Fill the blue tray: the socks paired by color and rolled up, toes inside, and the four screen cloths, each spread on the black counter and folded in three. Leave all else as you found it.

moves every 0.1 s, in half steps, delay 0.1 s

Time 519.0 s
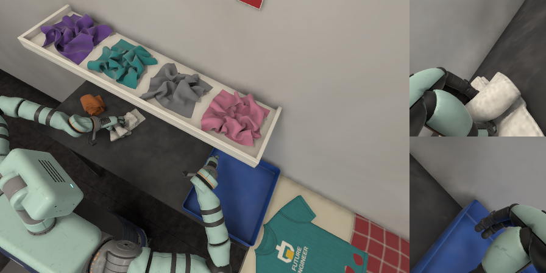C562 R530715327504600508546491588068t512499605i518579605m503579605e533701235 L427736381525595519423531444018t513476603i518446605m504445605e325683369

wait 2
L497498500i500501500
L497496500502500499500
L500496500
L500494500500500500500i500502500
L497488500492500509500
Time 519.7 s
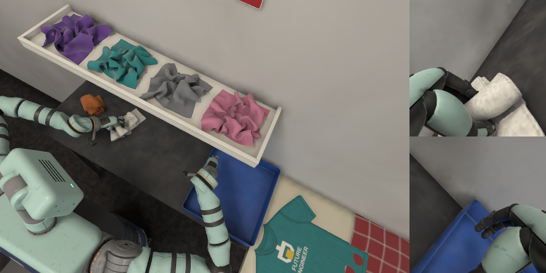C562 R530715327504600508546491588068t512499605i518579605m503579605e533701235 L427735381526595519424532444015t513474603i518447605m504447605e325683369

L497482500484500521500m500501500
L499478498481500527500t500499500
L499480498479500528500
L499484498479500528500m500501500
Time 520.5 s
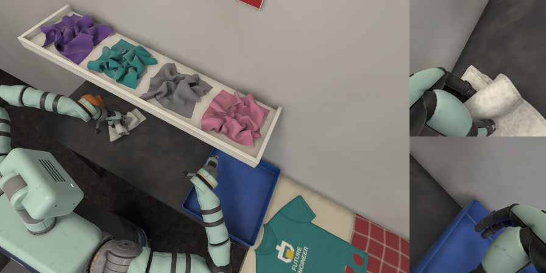C562 R530714327504600508546491588068t512499605i518579605m503579605e533701235 L425730381492600495419490442013t513474604i518449605m504448605e336670370

L497492497481502527500t500498500m500501500
L497492497482502528500i500501500
L497492497480502530500
L497494497480502530500i500502500m500501500
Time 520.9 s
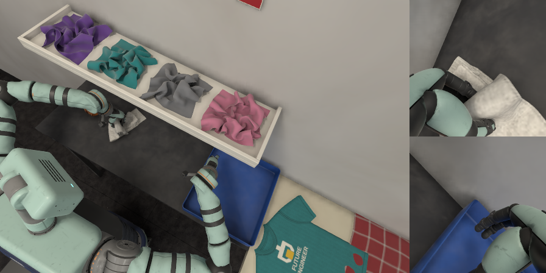C562 R530715327504600508546491588068t512499605i518579605m503579605e533701235 L424729380468592478424461448012t513473604i518449605m504448605e348666371

L497496497482502528500t500498500i500502499
L497498497482502528500m500501500
L497498497482500528500m500502500
L496498498482500528500
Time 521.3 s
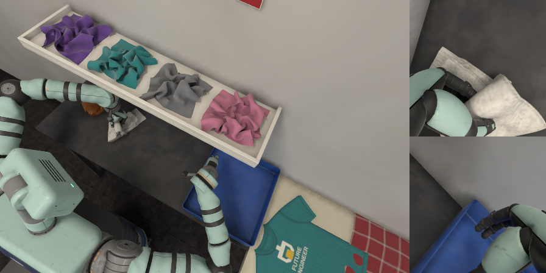C562 R530715327504600508546491588068t512499605i518579605m503579605e533701235 L424728379451581467433441455011t513473604i518451605m504449605e357666371

L496500498482502528500t500498499i500502500
L495500497482502528500
L493500495482500525500t500497499
L487500490490500516500
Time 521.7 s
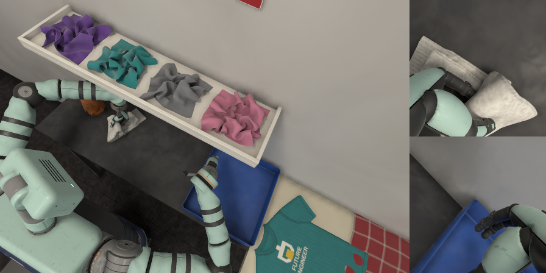C562 R531715327504600508546491588068t512499605i518579605m503579605e533701235 L423728378433560456450420467010t513473604i518451605m504450605e371667370

L479502484496502508500
L473502481
L473502481498500501500
L472500482
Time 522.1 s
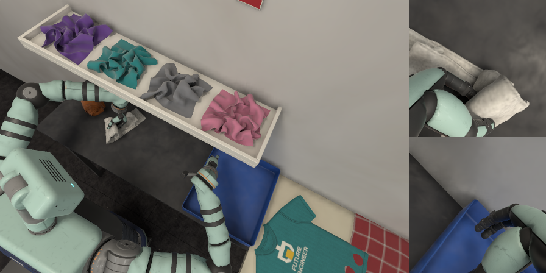C562 R530715327504600508546491588068t512499605i518579605m503579605e533701235 L419729376430555455454416470009t513472604i518451605m504450605e369666370

L476500484497500503500
L485500489
hold
hold
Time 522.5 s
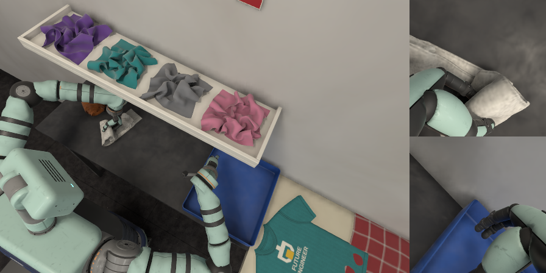C562 R530715326504600508546491588068t512499605i518579605m503579605e533701235 L414729372429553454455415471009t513472604i518451605m504450605e365666371

hold
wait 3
L498490501
L503484503
L503480503
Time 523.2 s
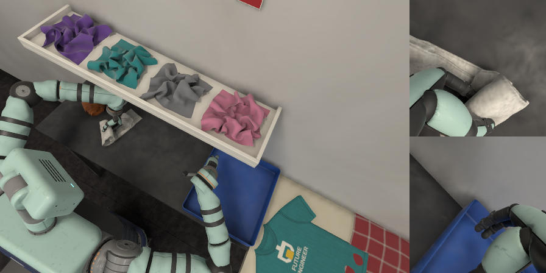C562 R530715327504600508546491588068t512499605i518579605m503579605e533701235 L415728373429553454455415471009t513472604i518451605m504450605e366665370

L503482503
L508488506
L512492508
L513494510
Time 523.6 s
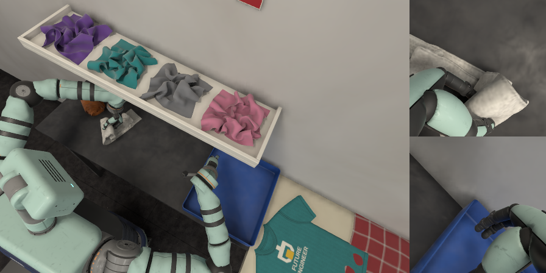C562 R530715326504600508546491588068t512499605i518579605m503579605e533701235 L417725374429553454455415471009t513472604i518451605m504450605e368664370

L513494510
L513500510502498499500
L513506512502496499500
L513508512502494499500
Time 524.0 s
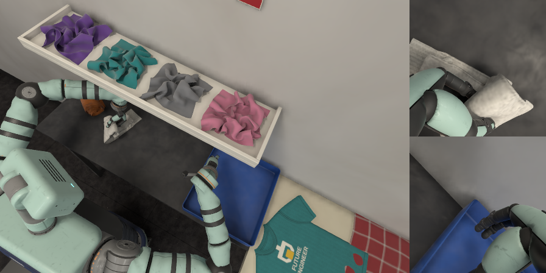C562 R530715326504600508546491588068t512499605i518579605m503579605e533701235 L420726377430553453456415471009t513472604i518451605m504450605e372666369

L511508509503496497500
L507504505
hold
hold
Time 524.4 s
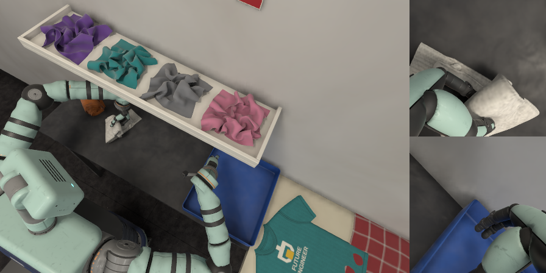C562 R531715327504600508546491588068t512499605i518579605m503579605e533701235 L423727379431554452456416469009t513472604i518451605m504450605e374667369

hold
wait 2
L501502504502498499500
L506506508502498496500
L508506509502500496500
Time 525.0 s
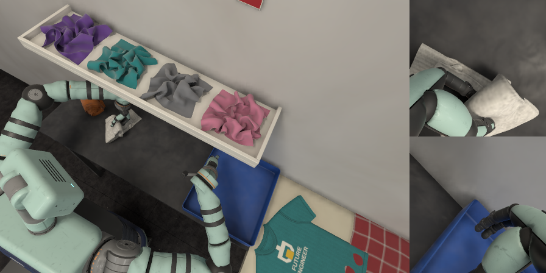C562 R530715326504600508546491588068t512499605i518579605m503579605e533701235 L424728379432555452455417468009t513472604i518451605m504450605e374668369

L508506509503500495500
L505508506505500493500
L504508505506502492500
L501508504508500491500
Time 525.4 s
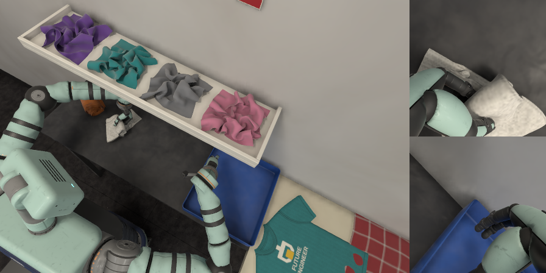C562 R531715327504600508546491588068t512499605i518579605m503579605e533701235 L426730381434559454452420466009t513472604i518451605m504450605e374670370

L501508504507500489500
L500504503504500492500t500499500i499500500m500499500
L500500500503498495500t500502500i500497500m500497500
L500498500t500506500i500492500m500493500
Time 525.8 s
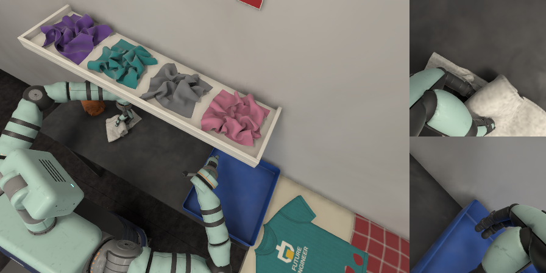C562 R530715327504600508546491588068t512499605i518579605m503579605e533701235 L427732383438565456447424463010t513473604i518451605m504450605e372670371

L501496502503498495500t500503500i500495500m500496500
L504492505506498492500t500507500i500493500m500494500
L507490505508498491500t500503500i500497500m500497500
L508490506507500489500t500505500i500495500m500495500
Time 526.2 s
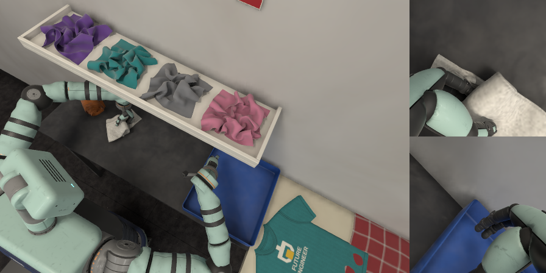C562 R530715327504600508546491588068t512499605i518579605m503579605e533701235 L428732383442569458444428459022t512478604i518443605m504443605e370670371

L508488506508500488500i500498500m500498500
L500480500513500481500t500506500i500494500m500494500
L491472495516502476500t500503500i500497500m500497500e452478501
L488468492518502475500t500507500i500493500m500493500
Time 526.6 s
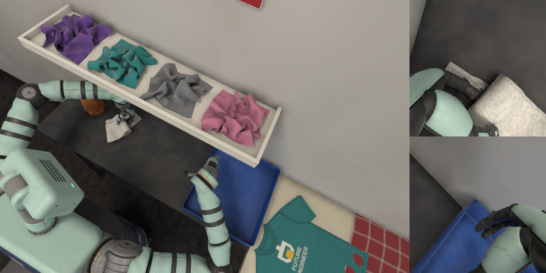C562 R531715327504600508546491588068t512499605i518579605m503579605e533701235 L430730385449577463438437454029t512482604i518440605m504440605e366668371

L488468492518502475500t500503500i500498500m500498500
L488470492518502475500t500507501i500493500m500493500
L488470492518502475500t500502500i500498500m500498500
L488470492517502473500t501507500i500493500m500493500
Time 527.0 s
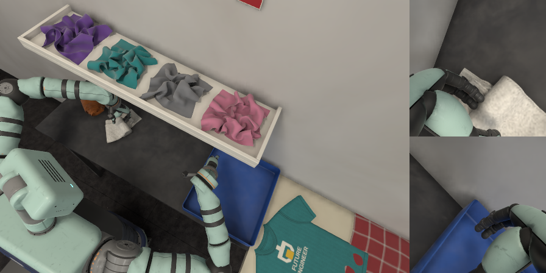C562 R530715326504600508546491588068t512499605i518579605m503579605e533701235 L428724383465590476426457448040t512487604i518434605m504434605e353664371

L485472492517502473500t501502500i500499500m500499500
L483482489517504473500t500507500i500493500m500493500
L477492485517504473500t500502500i500499500m500499500
L475494482518504472500t500506500i500493500m500493500
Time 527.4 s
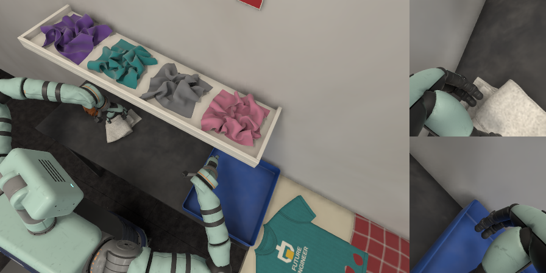C562 R530715326504600508546491588068t512499605i518579605m503579605e533701235 L426719382484598489419480445050t513492604i518430605m504429605e340663369

L475496482518504472500t500502500i500498500m500498500
L475496482518506472500t500507500i500493500m500493500
L476498484515506474500t500511500i500490500m500490500
L485498489508502485500t500512499i500491500m500488500
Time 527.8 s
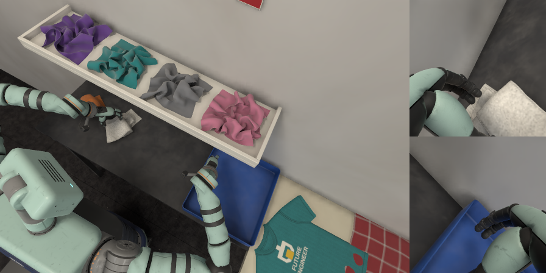C562 R530715327504600508546491588068t512499605i518579605m503579605e533701235 L422719379505600504415506447060t513497604i518424605m504424605e325666365

hold
L499498498500500500500i500496499
hold
hold
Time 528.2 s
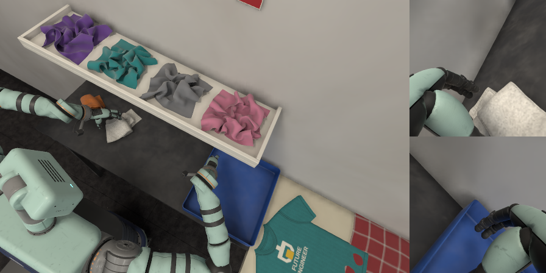C562 R530715327504600508546491588068t512499605i518579605m503579605e533701235 L420719378512599508415514449081t512508604i518415605m503413605e321668364

hold
hold
L517510504500494497500t500499501i500502501m500501500
L532522510500486497500t500497501i500503501m500503500
L537526513502484499500
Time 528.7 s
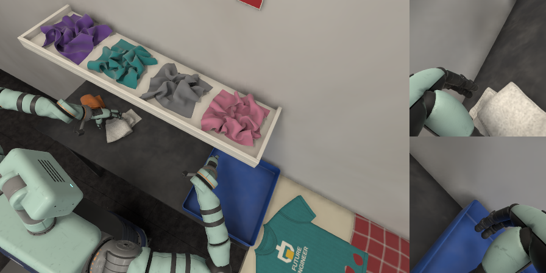C562 R530714326504600508546491588068t512499605i518579605m503579605e533701235 L423721379512599508417515446081t512508604i518413605m503413605e325669366

L534528513503486497500t500496501i500503500
L521532506502490499500t500496501i500501500
L506536500t500494501i500502501m500501500
L499540498500500500500t500499500i500501500m500500499
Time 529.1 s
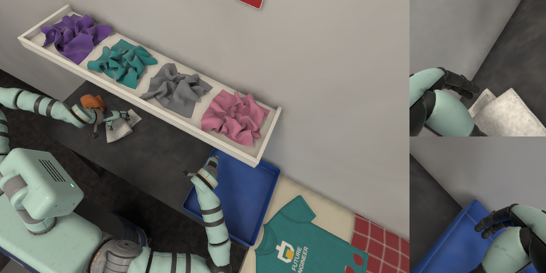C562 R531715327504600508546491588068t512499605i518579605m503579605e533701235 L429727381512599510422515439076t513505605i518416605m503415605e332672369

L500538500498500501500t500497500i500503500m500501500
L501524502497500503500t500501499i500500499m500502500e515508506
L503510503498500504500t500495500i500503499m500508501
L503504503498500504500t500496500i500504498m500511500
